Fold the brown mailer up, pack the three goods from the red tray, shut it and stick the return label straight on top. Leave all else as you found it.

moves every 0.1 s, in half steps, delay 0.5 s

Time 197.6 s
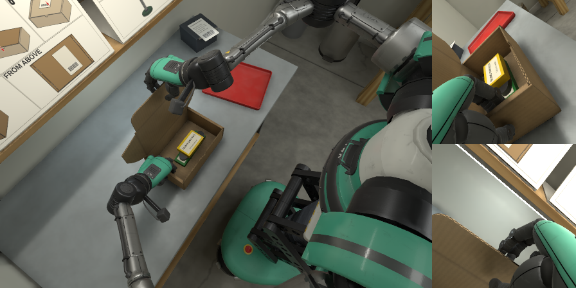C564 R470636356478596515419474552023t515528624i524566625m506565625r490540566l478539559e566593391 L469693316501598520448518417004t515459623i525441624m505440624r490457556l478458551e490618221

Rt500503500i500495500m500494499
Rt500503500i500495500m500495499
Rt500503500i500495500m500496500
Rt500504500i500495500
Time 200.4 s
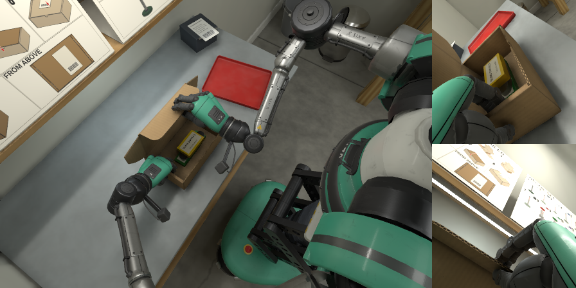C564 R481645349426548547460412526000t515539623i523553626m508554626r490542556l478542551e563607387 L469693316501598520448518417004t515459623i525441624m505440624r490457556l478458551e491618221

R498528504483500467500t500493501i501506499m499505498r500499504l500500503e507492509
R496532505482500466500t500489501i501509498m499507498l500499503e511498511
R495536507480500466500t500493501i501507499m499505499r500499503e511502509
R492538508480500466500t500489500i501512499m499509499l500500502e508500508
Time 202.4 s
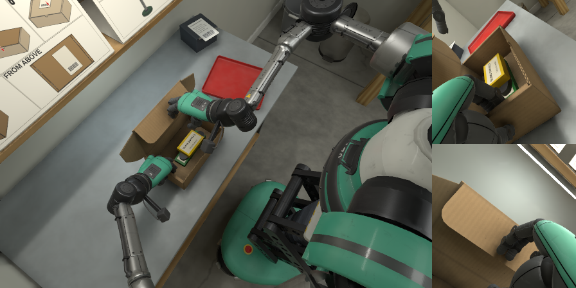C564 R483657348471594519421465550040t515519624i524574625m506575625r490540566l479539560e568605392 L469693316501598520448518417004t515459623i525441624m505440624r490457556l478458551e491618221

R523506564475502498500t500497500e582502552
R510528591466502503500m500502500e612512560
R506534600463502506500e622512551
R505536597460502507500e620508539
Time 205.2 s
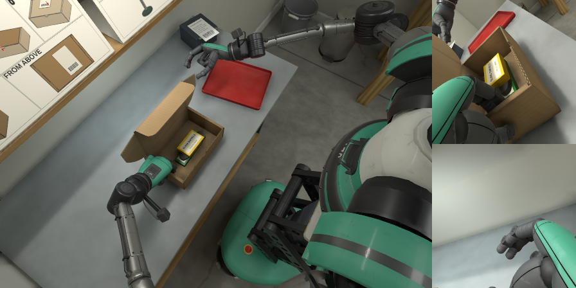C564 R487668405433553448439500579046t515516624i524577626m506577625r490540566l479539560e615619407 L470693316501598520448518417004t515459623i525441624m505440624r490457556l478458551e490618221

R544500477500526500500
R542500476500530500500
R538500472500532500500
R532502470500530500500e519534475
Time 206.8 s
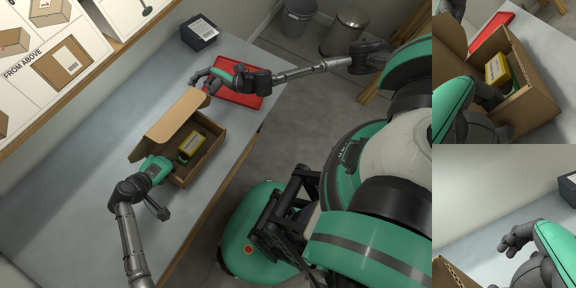C564 R491669381422555469463500593045t515519624i524579626m506579625r490540566l479539560e619639396 L470693316501598520447518417004t515459623i525441624m505440624r490457556l478458551e490618221

R469506485500472500500t501512499i499496499m500497499r500500499l500500499
R476506490500474500500t502522497i499491498m500493498r500500497l500500497
R480506492500476500500t502514498i499495499m500495499
R482508490501478498500t500505499i500498500m500498500r500500497l500500497
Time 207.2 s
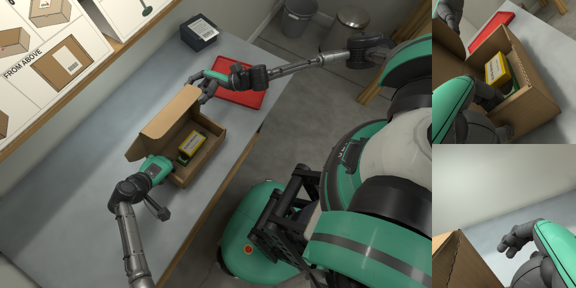C564 R487670376432557455445500583050t514513624i524578626m506578625r490540566l479539560e615636398 L470693316501598520447518417004t515459623i525441624m505440624r490457556l478458551e490618221

R483506493501480498500t500501501i500499501m500499501r500501498l500501499
R485504494500482500500
R484504496500484500500t500502500i500497500m500497500
R487502499501490498500t500504500i500496500m500496500
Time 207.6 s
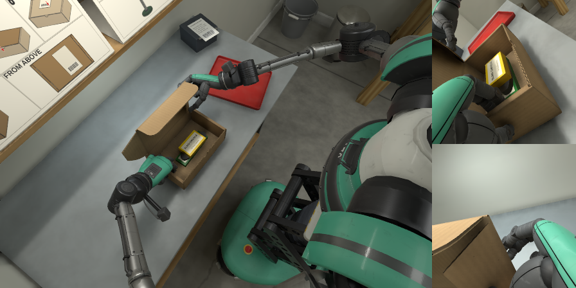C564 R482671371443557441428500570038t515521624i523573625m506574624r490540565l479539558e608630401 L470693316501598520447518417004t515459623i525441624m505440624r490457556l479458551e490618221

R488502502501496498500t501505499i500496499
R492502499t501507499i500496500m500497500
Rt501508498i500496499m500496499l500500499
Rt501508498m500496499
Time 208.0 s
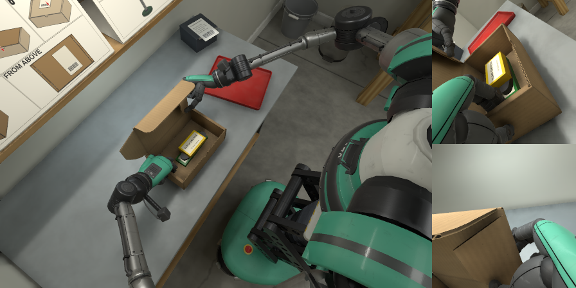C564 R479672369452557433419500558031t515525624i523570625m506571625r490541562l479540556e601621404 L470693316501598520447518417004t515459623i525441624m505440624r490457556l479458551e490618221

R496502500t501509498i500496499m500496499
Rt501509498m500497499r500500499
Rt502509498i500497499m500497499
Rt502509498i500496500m500496500r500500498l501501499
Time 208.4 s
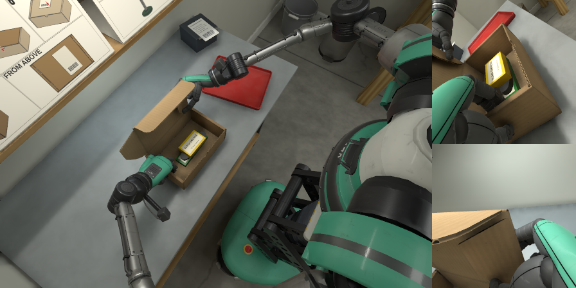C564 R478672369455557431416500554023t515528623i523565625m506567625r490541562l479540556e596615405 L470693316501598520447518417004t515459623i525441624m505440624r490457556l478458551e490618221

Rt502509497i500496499m500496499
Rt501510497i499495499m500496499
Rt502512497i499494499m500496499
Rt502512496
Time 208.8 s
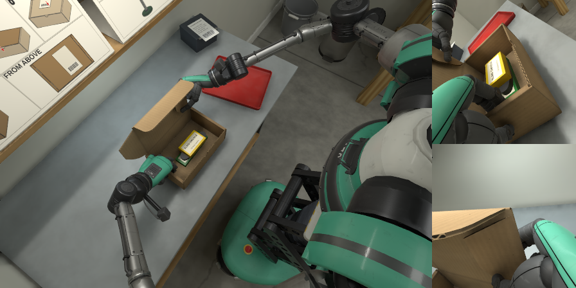C564 R478672369455557431416500554013t515534622i523561624m506562623r490541561l478540555e596616405 L470693316501598520447518417004t515459623i525441624m505440624r490457556l479458551e490618221

Rt502514495i499492498m499495499r500501499l500500499
Rt502516494i499490497m499494498
Rt502518493
Rt502520492i498489496m500493497
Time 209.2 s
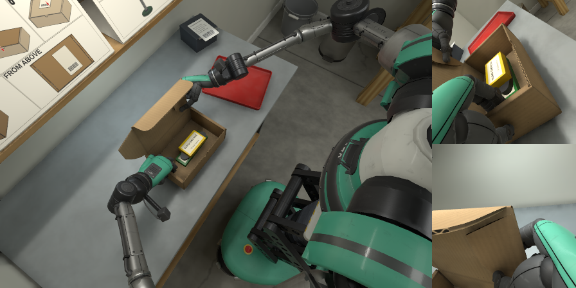C564 R478672369455557431416500554006t515537622i523558624m506557622r490541560l479541554e596616405 L470693316501598520447518417004t515459623i525441624m505440624r490457556l478458551e490618221

R500502500500502500500t501510497i499495498m500497499
R509502504500506500500t500499500i499500500m500501500
R514502508500508500500i500501500
R513502510t500499500i500502500m500501500
R510500506t500498500i500503500m500502500
R510500506t500498499m500502499
R512500512t500491500i500509500m500509500r500500502l500500502
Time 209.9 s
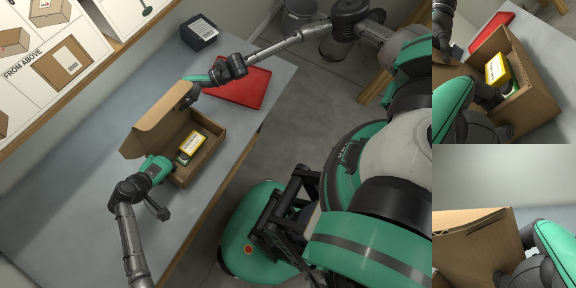C564 R478672369455558432416500555004t515538623i523557625m506556623r490542559l479541553e597617405 L470693316501598520447518417004t515459623i525441624m505440624r490457556l478458551e490618221

R516498520t500485500i500515499m500515500r500500503l500498503
R515494526t500485501i501513500m500514501r499501504l500498503
R511494531t500488500i501506500m500506501r499500502l500499504
R518494536t500497501i500500501r500500502l500500502
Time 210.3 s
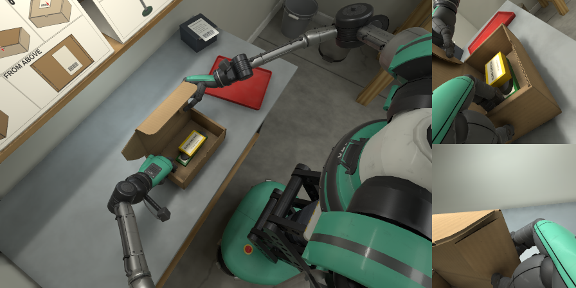C564 R481672370453558433418500558012t515534624i523561625m506560624r490542559l479541553e602621405 L470693316501598520447518417004t515459623i525441624m505440624r490457556l478458551e490618221

R535498547503500497500t500503500l501500502
R550498540509498493500t500508500i500496500m500496500r500498503
R560496516519494491500i500495500m500496500
R552498496526490494500i500495500m500496500
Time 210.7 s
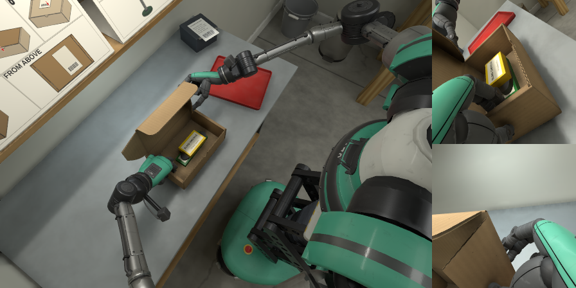C564 R485671373452558434419499558041t515519624i523575625m506574624r490542562l478539556e606618406 L470693316501598520447518417004t515459623i525441624m505440624r490457556l478458551e490618221

R533500488530482502500t500504500
R517502485529476508500t501507499i500497499m500497499r500500499
R511502483528474512500t500500501i501500500m500499500r500500501
R511504483526476511500t500503500i500498500m500498500r500501500
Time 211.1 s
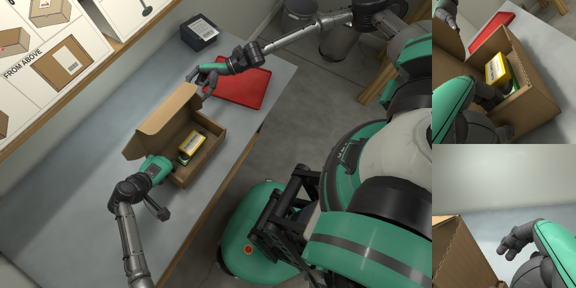C564 R492669382453560435418499558041t515518624i524574626m506574625r490541564l479539559e610609409 L470693316501598520447518417004t515459623i525441624m505440624r490457556l478458551e490618221

R513502484526476511500t500499501i500501501m500501501r500500501
R513502484527476509500i500501500
R513502484526474511500t500499500
R511502483528474512500
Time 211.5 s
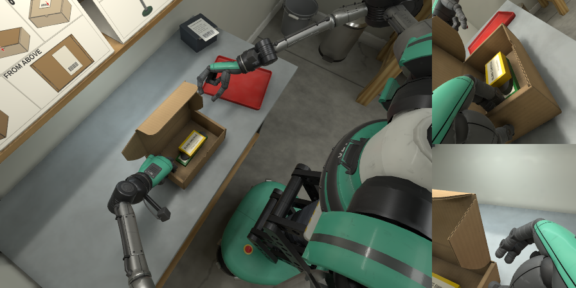C564 R501669380460573444413488547030t515524624i523569625m506570625r490540566l479539559e617606410 L470693316501598520447518417004t515459623i525441624m505440624r490457556l479458551e490618221

R513502484528476512500
R514502482526476511500
R514502482526476511500
R511504483526476511500
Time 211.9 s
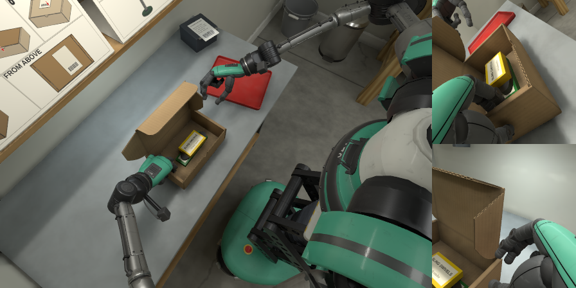C564 R504670377463580453407474527029t515525625i524569626m506569625r490540566l479539559e618604410 L470693316501598520447518417004t515459623i525441624m505440624r490457556l478458551e490618221

R509504484527476509500
R506504485527474509500t500502500i500499500m500499500
R504506484527474509500t500508498i499496499m500496498r500500498l500500499
R500510485524472506500t500503500i500499500m500498500r500500499l500500501
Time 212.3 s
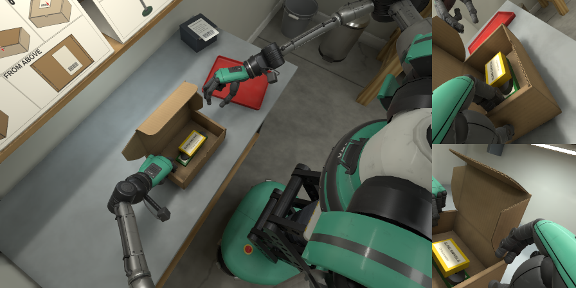C564 R508670373464586463407463503030t515525624i524569625m506570625r490540566l479539559e619602410 L470693316501598520447518417004t515459623i525441624m505440624r490457556l479458551e490618221

R496510483522470500500t500507498i499497499m500496499r500500498l500500499
R493512486520468498500t500499500i500501500m500500501r500500501l500500501
R490514487521468496500t500496501
R488514488519468495500i501501501
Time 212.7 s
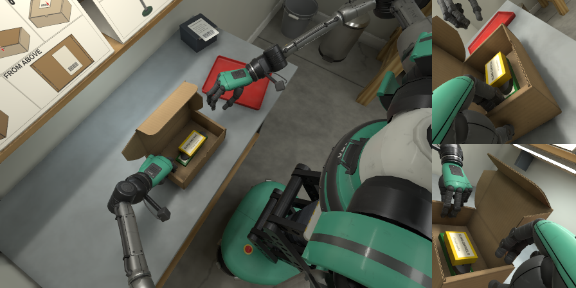C564 R510671370463590475412458479030t515525624i524569625m506569625r490540566l479539559e618599411 L470693316501598520447518417004t515459623i525441624m505440624r490457556l478458551e490618221

R487514490519468495500m500501500
R487516490521468496500
R488518488521468496500e437466474
R489526489518474494500e445484477
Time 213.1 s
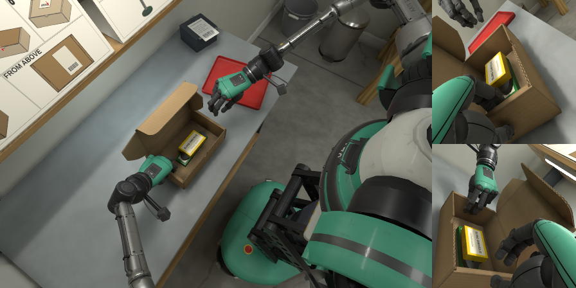C564 R510673367466592483420462453020t515532623i523566625m506566625r490540565l479539559e610591411 L470693316501598520447518417004t515459623i525441624m505440624r490457556l478458551e490618221

R489542491512482496500e454510485
R490558494507488499500e470538494
R495576496e480564500
R498570499t500502500i499499500e488560502
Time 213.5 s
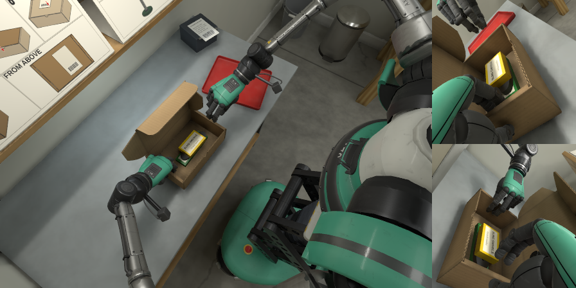C564 R508676364472595490433473431026t515526624i524567625m506567625r490540566l478539560e595582407 L470693316501598520447518417004t515459623i525441624m505440624r490457556l479458551e490618221

R497544501t500509498i499496499m500497499r500500499l500500499
R497528501t500503500i500497500m500498500r500501500l501500500 L501516498
R500528500t500504500i500495500m500496500r500500502 L497506501
R500530500t500497501m500496501 L497502503t502484494i498508498m501508497
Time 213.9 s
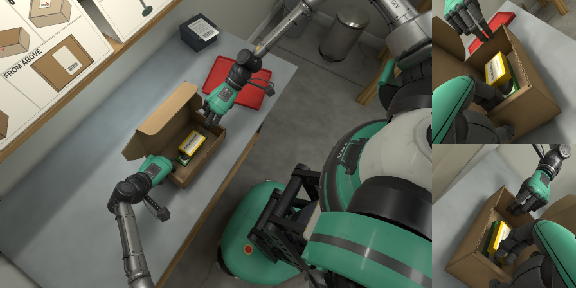C564 R506684362475597496444482419026t515526625i524567626m506567625r490540566l478539560e585583403 L470693316501598520447518417004t515459623i525441624m505440624r490457556l479458551e490619221

Ri500495500m500496500 Lt501500500i500501500m500501500
Ri500495500m500495500r500499505 Lt500501500i500499500m500499500
Ri500495500m500495500 Lt500501499i500499499m499498499
Ri500495500m500495500 Lt500501499i500498499m499498499
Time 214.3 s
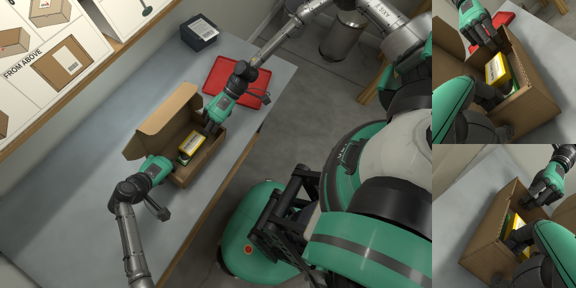C564 R506692362475597496445482419019t515531624i523564625m506565625r490541563l479539559e584591403 L470693316501598520447518417004t515459623i525441625m505439624r490457556l479458551e490619221

Ri500495500m500495500 Lt500502500i500497500m500498500
Ri500495500m500495500 Lt500511501i500492501m500493501r500502504l500502502
Ri500496500m500495500 Lt500512501i499493501m501494501l501502503
Rt501514497i499494498m500495498r500499504l500500499 Lt500509501i499497501m501496501r500502508l500502506
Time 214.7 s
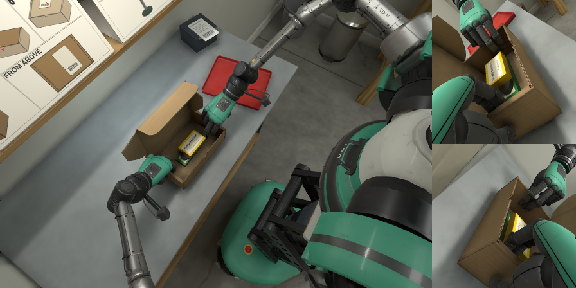C564 R505693362473596497445482418016t515528625i524559625m506560625r490541561l479539560e584592404 L470692316501598520447517417007t515461624i525440625m505438625r490457556l478458551e490619221

Rt502527491i497489495m499490494r500500502l500500498 Li499501500m501501500r500501505
Rt504537483i495484491m499486490r500501500l501500497 L499484502t500505500i500498500m501498500r500500504
Rr500501498 L503454499i500497500r500500502l500500502
Rt504536484i495484493m500486492l501501497 L500434496499498497500t500504500i500496500m500497500r500500502
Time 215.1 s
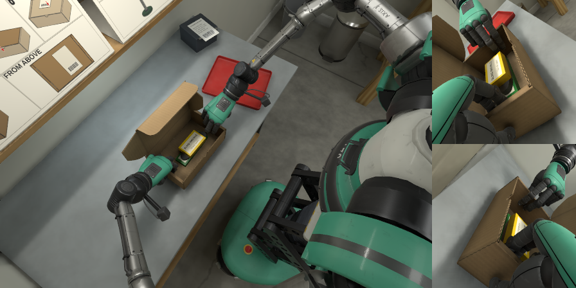C564 R505693362473596497445482418010t515528625i524553626m506554625r490541561l479539560e584592404 L470693316501598520447517417015t515465624i525435625m505435625r490458557l478459552e490619221

Ri493486493r500499499 L497432492500494496500t500507500i500493500m500493500e501466477
Ri494485493r500499499l500500498 L490446492499486491500l501500501
Rl500500498 L485470494500476485500
L483488495501468481500
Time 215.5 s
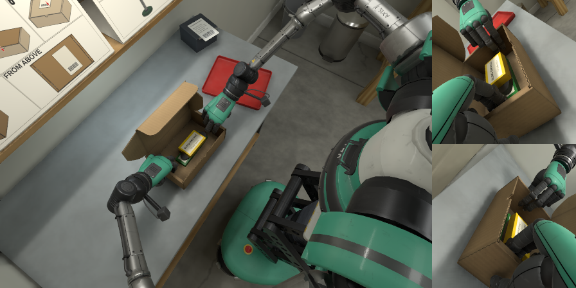C564 R505693362473596497445482418004t515532624i524550625m505551624r490543559l479539558e584592404 L470692316502598520447517417028t515474624i524432625m506431625r490460564l478461557e490618221

Rr500499499l500501498 L480494496501466481500
L478496495501468481500
L476496494501468481500
Rl500501499 L476494494501468481500
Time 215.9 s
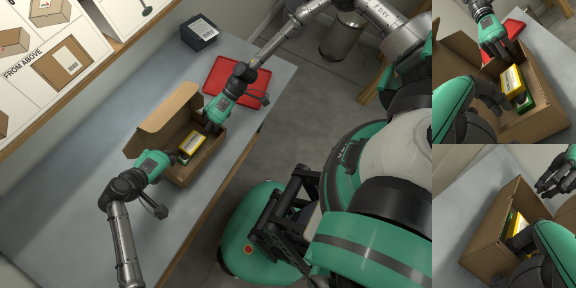C564 R505693362475597497445483418003t515531624i526549625m505550624r490544557l479539555e583592403 L469678314503598520452519414043t515482624i524424626m506424625r490460566l478461559e491612216

L477494493500468480500
L477496493499468482500
L477498493501466483500
L477498493501466481500
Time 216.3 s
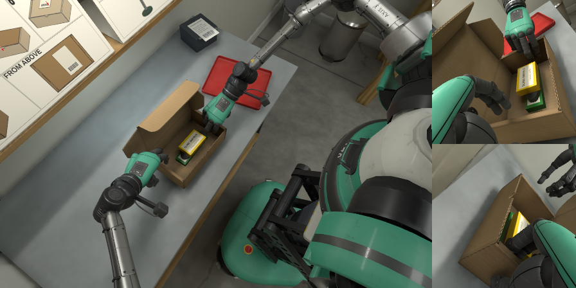C564 R505693362475597497445483418003t515531624i525549625m505550624r490544556l478540553e583591403 L466676313512597522477525406045t515483624i524423626m506423625r490460566l479461559e492611212

L476496494501468481500
L476494494501468481500e501486492
L479496493501468483500
L479496493499468482500
